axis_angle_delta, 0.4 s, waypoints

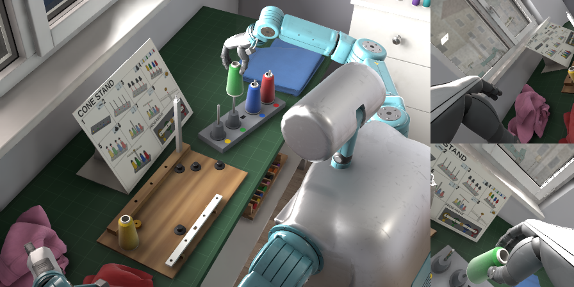R 627 -395 985, 1 1 -100, 100 -9 0, 32, tips 15 23 124, 24 70 125, 6 70 125. L 515 459 996, 34 -14 -93, -88 31 -36, 96, tips 15 12 123, 21 -106 124, 4 -106 125. Base. Camera -173 812 2034, 43 -59 -69, -81 -59 0

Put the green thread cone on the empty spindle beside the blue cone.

right position: 0.0 0.1 -6.5; rotation: 0.79 0.59 0.18 0.5; gripper: 1.8; thumb: 0.1 1.6 -0.4; index: -0.1 -0.9 -0.2; middle: 0.0 -0.9 -0.3
left position: 0.0 0.0 0.0
